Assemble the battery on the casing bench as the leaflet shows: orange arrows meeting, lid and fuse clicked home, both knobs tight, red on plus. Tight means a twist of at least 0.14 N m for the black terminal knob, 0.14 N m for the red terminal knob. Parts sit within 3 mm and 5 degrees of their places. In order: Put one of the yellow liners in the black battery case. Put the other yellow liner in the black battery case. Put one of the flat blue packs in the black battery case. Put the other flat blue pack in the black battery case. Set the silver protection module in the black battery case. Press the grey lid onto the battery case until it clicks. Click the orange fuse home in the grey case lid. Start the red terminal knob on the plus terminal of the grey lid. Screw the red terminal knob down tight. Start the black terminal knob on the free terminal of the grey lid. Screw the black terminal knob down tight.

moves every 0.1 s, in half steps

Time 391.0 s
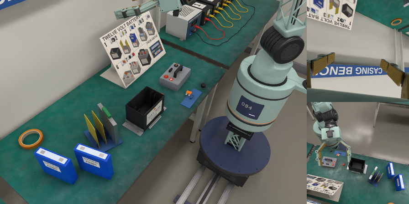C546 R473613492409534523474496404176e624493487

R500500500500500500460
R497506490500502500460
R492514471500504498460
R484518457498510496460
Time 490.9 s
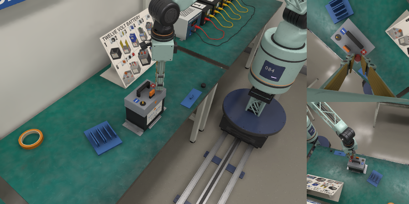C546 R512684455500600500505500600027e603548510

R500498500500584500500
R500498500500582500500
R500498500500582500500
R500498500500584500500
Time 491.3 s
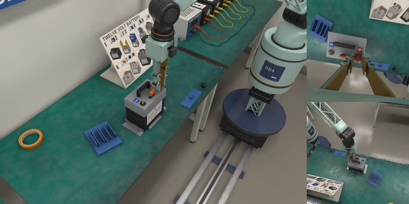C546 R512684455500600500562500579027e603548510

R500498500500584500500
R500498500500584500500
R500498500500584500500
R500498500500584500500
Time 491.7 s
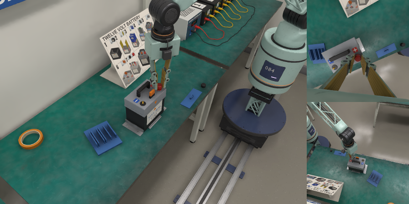C546 R512684455500600500596500528027e604548510

R500498500500582500500
R500498500500582500500
R500498500500584500500
R500498500500584500500
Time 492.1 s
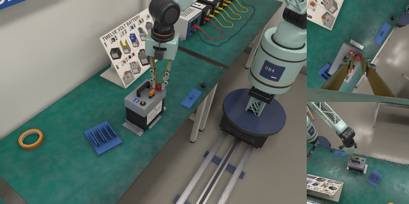C546 R512684455500600500595500468027e604548510

R500498500500584500500
R500498500500568500500
R500498500500536500500
hold
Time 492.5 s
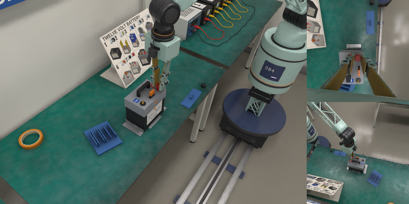C546 R512684455500600500570500428027e604548510

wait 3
R500496500
hold
hold
R500496500500466500510
R500496500500432500508
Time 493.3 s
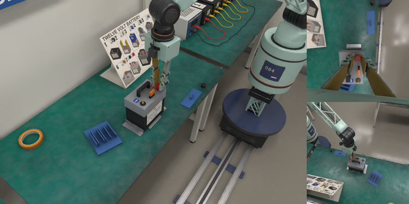C546 R512684455500600500576500435027e604548510

R500496500500416500500
R500496500500416500500
R500500500500416500500
R500502500500416500500
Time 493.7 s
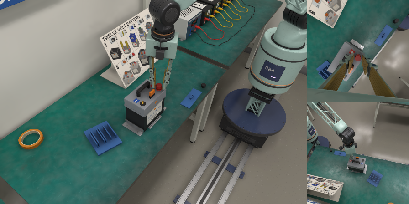C546 R512684455500600500600500491035e604548510

R500500500500416500500
R500500500500416500500
R500500502500416500500
R500500500502416500500
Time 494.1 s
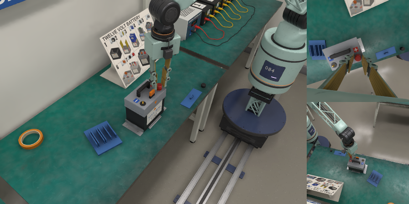C546 R512684455500600500586500551035e604548510

R500502500502418500500
R500500498500418500500
R500500502500416500500
R500500500500416500500
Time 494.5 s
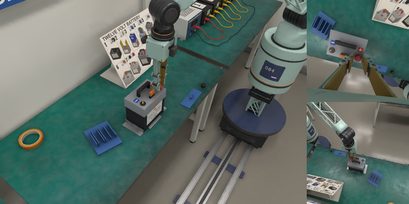C546 R512684456500600500541500591035e604548510

R500500500500416500500
R500500500500416500500
R500500500500418500500
R500500500500418500500
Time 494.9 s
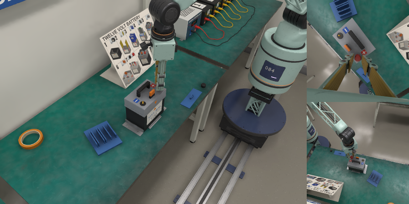C546 R512684455500600500481500598035e604548510

R500500500500416500500
R500500500500416500500
R500500500500416500500
R500500500500418500500
